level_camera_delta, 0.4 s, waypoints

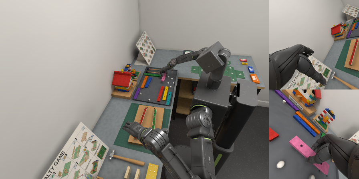R 236 1003 1351, 0 100 0, -95 0 31, 23, tips 15 15 107, 18 51 105, 5 50 103, -8 34 56, -18 32 50. L -43 663 445, -22 94 26, 60 34 -72, 81, tips 13 10 103, 18 -89 104, 3 -90 105, -11 -90 102, -24 -88 86. Base. Camera 1845, -4 66 75, 100 7 0

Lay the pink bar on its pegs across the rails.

R473440447500457500485t500518497i499489496m500492496r500500500l500500499 L500500500 B500500500
